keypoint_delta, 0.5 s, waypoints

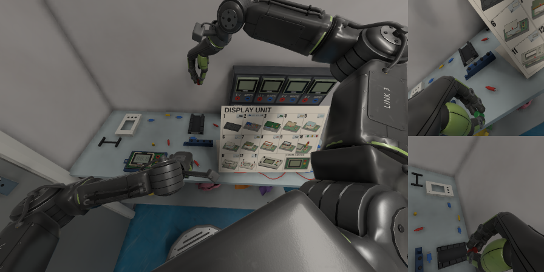R -19 252 485, -1 100 0, -74 0 68, 3, tips 15 37 125, 24 53 125, 6 57 125, -10 43 56, -22 42 51. L -59 482 230, 1 100 0, -4 0 -100, 4, tips 14 -36 124, 23 -53 124, 6 -58 125, -10 -43 56, -22 -42 51. Base. Head -25 49. Camera 595, 0 76 65, 100 0 0

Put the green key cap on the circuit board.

R500499499497500502504500496t499511496i500498499m500490496r500500500l501499501 L501500499499499504499499495t499493498i499501500m500507497r500501501l500500500 B523556500 E501500
